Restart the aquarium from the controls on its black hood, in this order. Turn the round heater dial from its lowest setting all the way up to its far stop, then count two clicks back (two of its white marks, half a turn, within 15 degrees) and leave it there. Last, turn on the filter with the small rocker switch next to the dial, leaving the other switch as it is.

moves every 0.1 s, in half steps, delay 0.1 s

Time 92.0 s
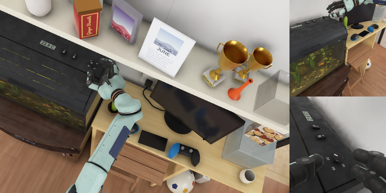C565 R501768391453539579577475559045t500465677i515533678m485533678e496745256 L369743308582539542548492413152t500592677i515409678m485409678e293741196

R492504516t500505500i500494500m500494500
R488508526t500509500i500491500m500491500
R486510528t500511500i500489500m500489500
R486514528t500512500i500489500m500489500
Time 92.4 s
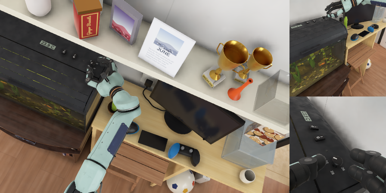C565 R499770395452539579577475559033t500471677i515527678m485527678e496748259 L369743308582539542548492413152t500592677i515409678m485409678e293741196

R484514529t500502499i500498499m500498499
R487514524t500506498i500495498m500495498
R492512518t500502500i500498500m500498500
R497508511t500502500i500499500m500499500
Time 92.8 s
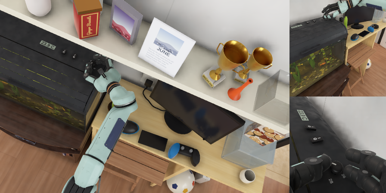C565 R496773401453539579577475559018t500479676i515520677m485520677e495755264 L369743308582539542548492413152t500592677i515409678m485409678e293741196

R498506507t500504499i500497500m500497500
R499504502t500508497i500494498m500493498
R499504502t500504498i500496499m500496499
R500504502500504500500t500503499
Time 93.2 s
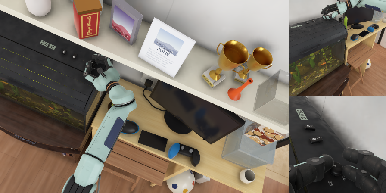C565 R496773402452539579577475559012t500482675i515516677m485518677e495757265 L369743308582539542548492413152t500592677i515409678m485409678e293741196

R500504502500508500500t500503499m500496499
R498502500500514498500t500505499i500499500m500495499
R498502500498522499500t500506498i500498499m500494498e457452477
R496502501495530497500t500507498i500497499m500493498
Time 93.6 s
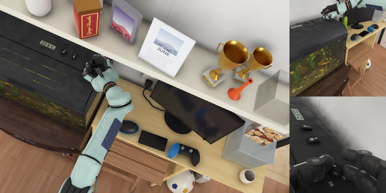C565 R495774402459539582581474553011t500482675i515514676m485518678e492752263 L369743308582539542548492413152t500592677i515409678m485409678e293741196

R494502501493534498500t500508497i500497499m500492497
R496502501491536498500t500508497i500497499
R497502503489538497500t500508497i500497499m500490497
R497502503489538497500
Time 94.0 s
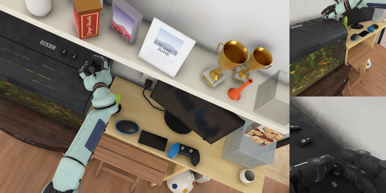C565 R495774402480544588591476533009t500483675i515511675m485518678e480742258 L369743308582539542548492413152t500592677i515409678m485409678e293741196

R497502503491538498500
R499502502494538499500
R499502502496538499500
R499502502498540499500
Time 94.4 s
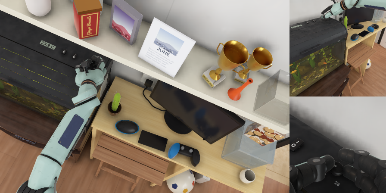C565 R495774402504549587597476509008t500484675i515510675m485518678e463741258 L369743308582539542548492413152t500592677i515409678m485409678e293741196

R499504502502540500500
R499504502506540499500
R498504500507538496500
R498504500509538494500
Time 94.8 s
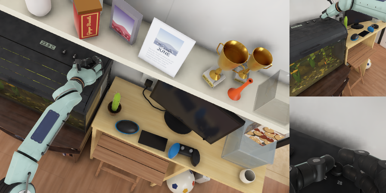C565 R494774403529547583595476481008t500483675i515510675m485518678e446749261 L369743308582539542548492413152t500592677i515409678m485409678e293741196

R499502502509538496500
R499502502509538496500
R499502502507538494500
R497504503505534495500t500507498i500500501m500493498
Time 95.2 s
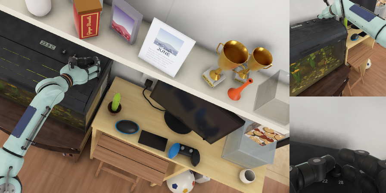C565 R494773403551541575586476455005t500486674i515510675m485516678e433764267 L369743308582540542548492413152t500592677i515409678m485409678e293741196

R497506503501526498500t500504499
R497508503500518498500t500497501i500504501m500499499
R497508503500510498500t500488503i500511502m500506500
R499508502500502500500t500483504i500515502m500511501
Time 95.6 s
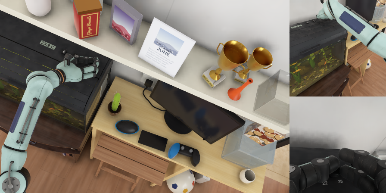C565 R494773402565539566576474440000t500491672i515511676m485514677e437774273 L369743308582539542548492413152t500592677i515409678m485409678e293741196

R499508502500494502500t500482504m500511501
R502506500499486502500t500486503m500507501
R501500498496478501500t500494501
R503498497497472503500t500499500
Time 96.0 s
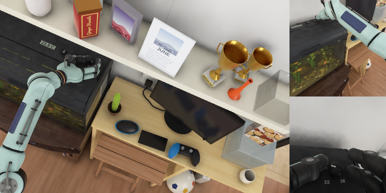C565 R494774403560540570580475446031t500472677i515525678m485525678e435774272 L369743308582539542548492413152t500592677i515409678m485409678e293741196

R505500497495466503500e496436468
R505500497491464504500t500502499
R504500499491464506500
R504500499491464506500t500501500
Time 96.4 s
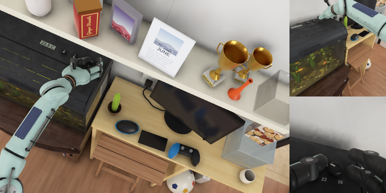C565 R495774403540544580591475468030t500472676i515525678m485525678e435761266 L369743308582539542548492413152t500592677i515409678m485409678e293741196

R504500499491462504500
R506498499492462502500
R506498499497462503500
R506500499499462502500
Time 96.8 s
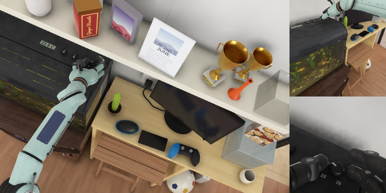C565 R495774403517549585597475495030t500473676i515525678m485525678e449747261 L369743308582539542548492413152t500592677i515409678m485409678e293741196

R505500497500462502500
R505500497504460501500
R506500499507462502500
R508500498509462504500
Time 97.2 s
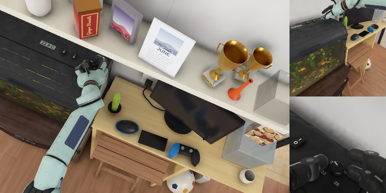C565 R495774402493548588595475521030t500473676i515525678m485525678e467741258 L369743308582539542548492413152t500592677i515409678m485409678e293741196

R506500499509462504500
R508500500509462504500
R508500500509464504500t500501500i500499500m500498500
R508502500505468503500t500505500i500496500m500495500
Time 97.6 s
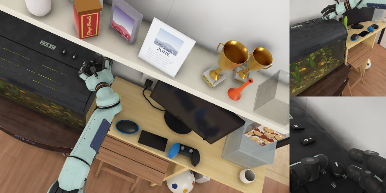C565 R495774402469541586586474544030t500473676i515525678m485525678e484744259 L369743308582539542548492413152t500592677i515409678m485409678e293741196

R506502499503476503500
Rt500505500i500496500m500495500
R502502500500496502500t500505500i500496500m500495500
R500500500500498500500t500504500i500496500
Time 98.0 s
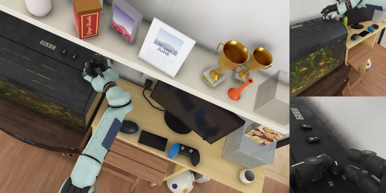C565 R495774402457539581580475555020t500478676i515521678m485520678e492752263 L369743308582539542548492413152t500592677i515409678m485409678e293741196

Rt500501500i500499500m500499500
Rt500502499i500499500m500497499
Rt500507497i500496498m500494497
R500500500500508500500t500511495i500493497m500491496
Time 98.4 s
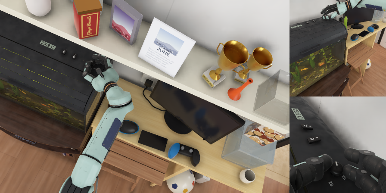C565 R495774402456539581579474555016t500480676i515519678m485519678e493752263 L369743308582539542548492413152t500592677i515409678m485409678e293741196

R498500500498518499500t500510496m500492497
R498500499495526497500t500510497i500495499m500491498
R498500499493534498500i500498500m500491497e438454480
R498500500491536498500m500490497
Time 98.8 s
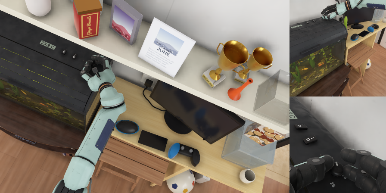C565 R495774402469541586586475544010t500483675i515512675m485519678e488746260 L369743308582539542548492413152t500592677i515409678m485409678e293741196

R496500501489538498500t500509497i500499500m500489497
R498500500489538498500m500488496
R498500500491538498500
R499500502493538498500t500508497m500489496
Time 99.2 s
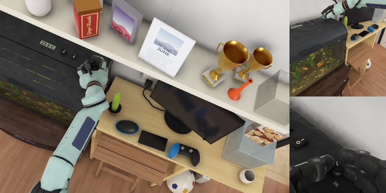C565 R495774402493548588595476521009t500483676i515511675m485519678e472741258 L369743308582539542548492413152t500592677i515409678m485409678e293741196

R499502502496538499500t500507498i500501501m500490497
R498502500500538500500m500491497
R498502500502538500500t500506498i500502501
R498502500503538497500t500506498m500493498
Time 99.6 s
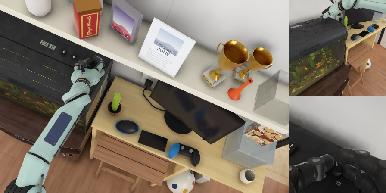C565 R495774403517549585597477495010t500482676i515512676m485518678e454744259 L369743308582539542548492413152t500592677i515409678m485409678e293741196

R498502500507538496500t500505498i500502500m500494498
R496502501509538496500t500504499i500503501
R496502501509538496500m500495499
R497502503509538494500m500495498
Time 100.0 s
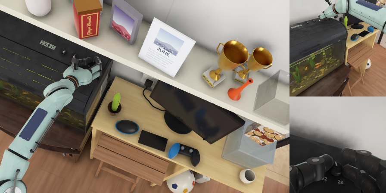C565 R494774403541544580591475467012t500481677i515514677m485518678e438756264 L369743308582540542548492413152t500592677i515409678m485409678e293741196

R497500503507536494500t500505498
R497502503505532497500t500504498m500497498
R499502502503526497500t500502499m500498499
R500502502501518498500t500501500m500499500
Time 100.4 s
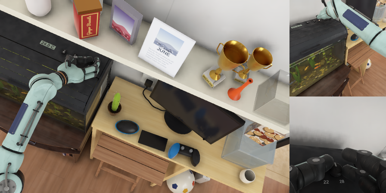C565 R494774403560540569580475445012t500482676i515515677m485517678e434771271 L369743308582540542548492413152t500592677i515409678m485409678e293741196

R500502500500510500500t500499501m500500501
R500502500500502500500i500501500m500501500
R502502500500494500500t500498500i500502500m500501500
R504502499498486500500t500498500m500501500
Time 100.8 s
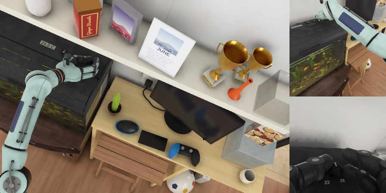C565 R494774403564539566576474441014t500481677i515515677m485519679e438775274 L369743308582539542548492413152t500592677i515409678m485409678e293741196

R503500497499478502500t500496500i500504500m500503500
R503498497497472503500t500493500i500507501m500507500
R503500497495466503500t500492499i500508500e499436469
R505500497493464504500t500496500i500506501
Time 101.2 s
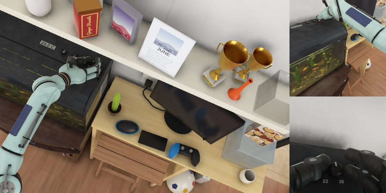C565 R494774403551541575586474455024t500475677i515520677m485523679e433768269 L369743308582539542548492413152t500592677i515409678m485409678e293741196

R505500497491464506500t500499500
R502498500491464506500t500501500
R504498499491462504500i500501500
R506500499492462502500
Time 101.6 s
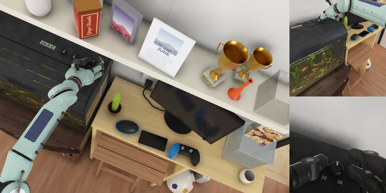C565 R494774403529547583595475481030t500473677i515525678m485526679e441753263 L369743308582539542548492413152t500592677i515409678m485409678e293741196

R506498499495462503500
R504498499499462502500
R506498499502462501500
R505500497504462501500
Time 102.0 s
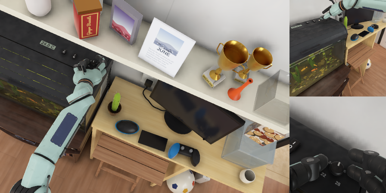C565 R494774403505549587597476508030t500473677i515525678m485526679e458743259 L369743308582539542548492413152t500592677i515409678m485409678e293741196

R508500498507462502500
R508500498509462502500
R508500498509462504500
R506500499509462504500
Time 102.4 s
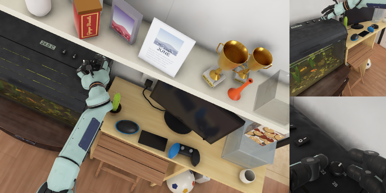C565 R495774402481545588591475532030t500473677i515525678m485526679e477741257 L369743308582539542548492413152t500592677i515409678m485409678e293741196

R508502500507462504500t500502500i500499500m500497500
R508502500505468503500t500505500i500495500m500494500
R508504500503474503500t500505500
R506502499503482503500t500505500i500495500m500494499
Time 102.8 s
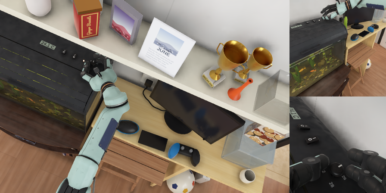C565 R495774402460540582581474552025t500476677i515523678m485523679e490749261 L369743308582539542548492413152t500592677i515409678m485409678e293741196

R504504499500490502500t500505500i500495500m500495499
Rt500501500i500499500m500498500
R498500500500504500500t500504498i500498499m500497499
R498500500500514500500t500505497i500497498m500494498
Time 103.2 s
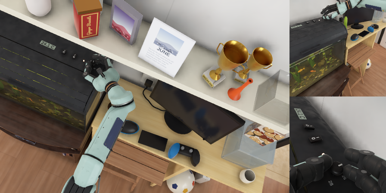C565 R496774402454539580578474557017t500479677i515519678m485519678e495755264 L369743308582539542548492413152t500592677i515409678m485409678e293741196

R496500501498522499500t500505498i500498499m500496498
R496498499495530497500i500498500m500495499e445450476
R496500499493536498500t500504499i500498500
R496500499491538498500m500494498
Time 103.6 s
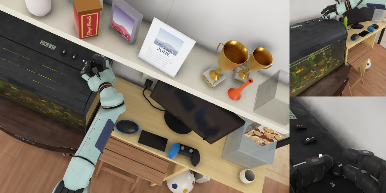C565 R495774402469541586587475543014t500481676i515517677m485519678e487746260 L369743308582540542548492413152t500592677i515409678m485409678e293741196

R496498501489538497500t500505498i500498499m500492497
R497500503489538497500t500506498i500497499m500491497
R496500501491540498500t500507498i500497499m500491497
R496500501494540499500t500508497i500497499m500490496
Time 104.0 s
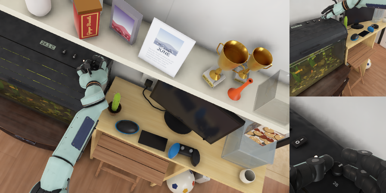C565 R495774403494548588595476520012t500482675i515514676m485519678e472741257 L369743308582540542548492413152t500592677i515409678m485409678e293741196

R498500500496540499500t500509497i500497499m500489496
R498500500500540498500m500488496
R498500500504540499500
R498500500506540499500
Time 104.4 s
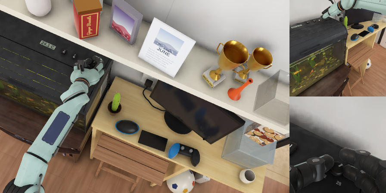C565 R494774403519549585597476492010t500482676i515511675m485518678e453745260 L369743308582540542548492413152t500592677i515409678m485409678e293741196

R498500500507540496500i500499500
R496500501509538494500t500510497
R496500501511538493500
R496498501509538494500
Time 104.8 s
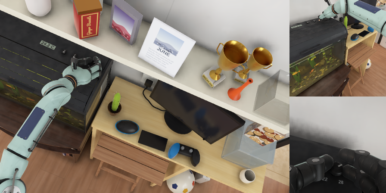C565 R494774403543544579590475464010t500482676i515510675m485517678e437758265 L369743308582540542548492413152t500592677i515409678m485409678e293741196

R497498503507538494500t500507497m500493497
R499500502505532497500t500501499m500498499
R499506502502524500500t500496501m500502500
R498506500500512500500t500495502i500501500
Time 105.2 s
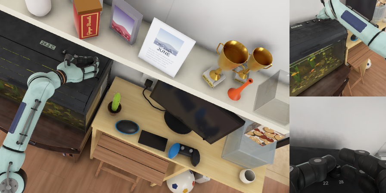C565 R494773403563539567578475442005t500485675i515510675m485516677e435773272 L369743308582539542548492413152t500592677i515409678m485409678e293741196

R500506500500504500500t500495501i500502500m500502500
Rt500496501i500503500m500502500
Rt500495500i500504500m500504500
R502502501t500491500i500510501m500507500
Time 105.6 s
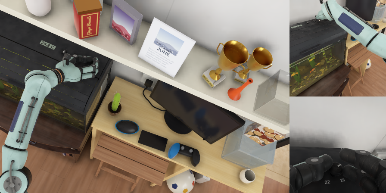C565 R494774403565539565575475439013t500480676i515512675m485519678e438775274 L369743308582539542548492413152t500592677i515409678m485409678e293741196

Rt500491500i500510502
Rt500495500i500509502
R500498500500492500500t500500501i500506502
R501498498498484500500t500501500
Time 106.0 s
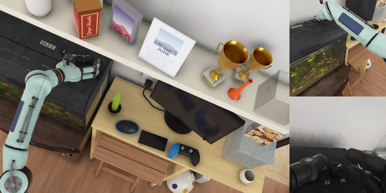C565 R494774403565539565576474440030t500472676i515522677m485525678e439775274 L369743308582539542548492413152t500592677i515409678m485409678e293741196

R503498495497474503500t500501500
R505500497495466503500
R505502497495464505500i500501500e504428466
R503502497493464506500
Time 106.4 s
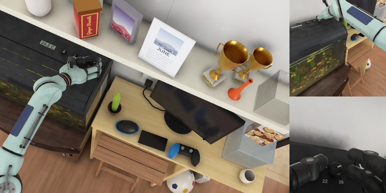C565 R494774403550542576587474457030t500473676i515525678m485526678e433767268 L369743308582539542548492413152t500592677i515409678m485409678e293741196

R503500497491462504500
R504498499491462504500
R506498499491462504500
R506498499493460504500i500499500
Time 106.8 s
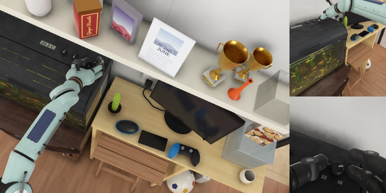C565 R495774403527548584595475484030t500473676i515525678m485526678e443751262 L369743308582539542548492413152t500592677i515409678m485409678e293741196

R506496499497464503500t500504500i500496500m500496500
R506498499499472502500i500495500m500493500
R502500500500480500500t500504500m500496500
R502498500500486500500t500504500i500495500m500496500
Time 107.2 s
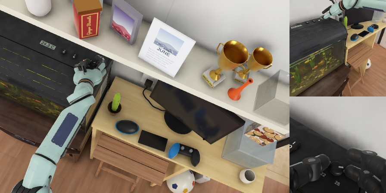C565 R495774403507550586597476507023t500476676i515522678m485522678e459743259 L369743308582539542548492413152t500592677i515409678m485409678e293741196

R501498498500496502500t500504500i500495500m500496500
R502500500500504502500t500504500
R498502500500512500500t500502500i500499500m500499500
R498502500498520500500t500505498i500497499m500497499
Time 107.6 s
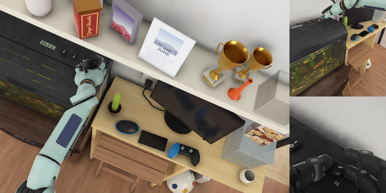C565 R495774402505549587597476508015t500480677i515517678m485518678e462742258 L369743308582539542548492413152t500592677i515409678m485409678e293741196

R498502500500528500500t500509497i500494498m500494498
R497502503502534500500t500510496i500493497m500492497
R498500500505538497500m500491497
R498500500507538496500t500510497i500496499m500490497
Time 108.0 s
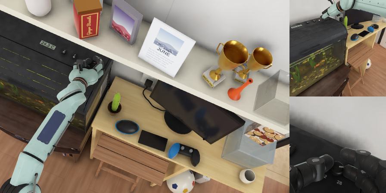C565 R494774403523549584596476487010t500482676i515512676m485519678e450746260 L369743308582539542548492413152t500592677i515409678m485409678e293741196

R498500500509538496500
R498500500511538493500
R499498502509538494500
R499498502507536494500t500508497i500501501m500493498
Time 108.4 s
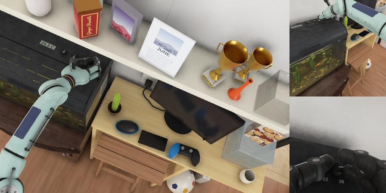C565 R494774403547543577588475460009t500482676i515509675m485518678e435760265 L369743308582539542548492413152t500592677i515409678m485409678e293741196

R499500502505532497500t500505498i500503501m500494498
R499504502503528497500i500502501m500495499
R499506502501520498500t500499500i500504501m500498499
R500506502500512500500t500493501i500509502m500504500
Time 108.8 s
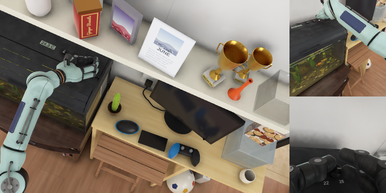C565 R494773403564539566576474441005t500486675i515511676m485516678e436774273 L369743308582539542548492413152t500592677i515409678m485409678e293741196

R500506502500504502500t500488502i500514502m500508500
R502506501500496500500t500487502m500509500
R502504500498488500500t500489501
R501498498499480502500t500496500m500503500
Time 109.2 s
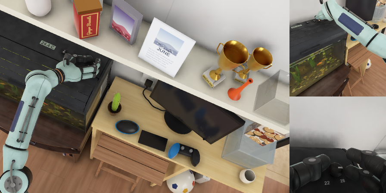C565 R494774403565539566576474440026t500475676i515523678m485524678e439776274 L369743308582539542548492413152t500592677i515409678m485409678e293741196

R503498497497472503500i500502500e468458471
R505500497495468503500t500501500i500501500
R505500497493466504500t500501500
R503500497493466506500
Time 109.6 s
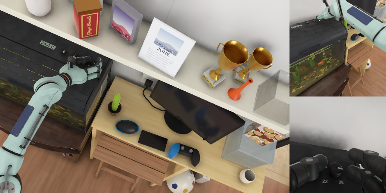C565 R494774403549542576587474458031t500472676i515525678m485525678e433767268 L369743308582539542548492413152t500592677i515409678m485409678e293741196

R503500497491466506500
R504500499491464504500
R506498499493464504500
R506498499495464503500i500498500
